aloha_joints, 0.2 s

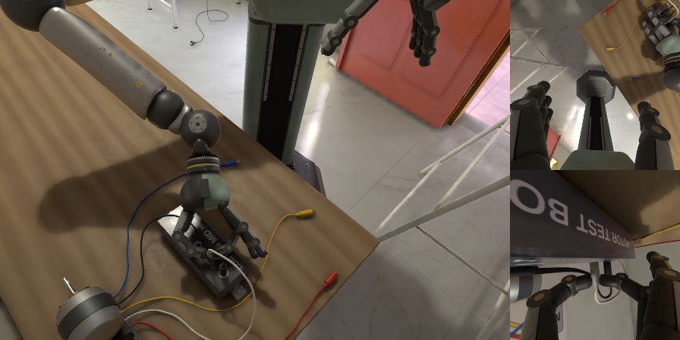R joints 72 59 -112 118 19 -54 -6, 623 -221 61, 89 8 -46, -8 100 1, 7, tips 0 -12 130, 23 81 143, 0 13 130, -23 90 139. L joints 145 18 -108 112 -71 48 -86, 409 43 346, 0 0 -100, 0 -100 0, 126, tips 0 76 145, 23 -74 147, 0 -74 147, -23 -74 147. Torso joints 685. Base. Camera 878 -200 634, -61 10 -78, 7 100 7
[2.524, 0.322, -1.878, 1.953, -1.232, 0.838, -1.505, 1.00, 0.000, 0.076, 0.145, 0.023, -0.074, 0.147, 0.000, -0.074, 0.147, -0.023, -0.074, 0.147, 1.254, 1.031, -1.961, 2.067, 0.328, -0.938, -0.110, 0.06, 0.000, -0.012, 0.130, 0.023, 0.081, 0.143, 0.000, 0.013, 0.130, -0.023, 0.090, 0.139, 0.685, 0.000, 0.000, 0.000]

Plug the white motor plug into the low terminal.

[2.524, 0.323, -1.876, 1.956, -1.231, 0.838, -1.502, 1.00, 0.000, 0.076, 0.145, 0.023, -0.074, 0.147, 0.000, -0.074, 0.147, -0.023, -0.074, 0.147, 1.248, 1.058, -1.964, 2.117, 0.348, -0.961, -0.126, 0.14, 0.000, -0.020, 0.129, 0.023, 0.098, 0.132, 0.000, 0.019, 0.131, -0.023, 0.103, 0.129, 0.686, 0.000, 0.000, 0.000]
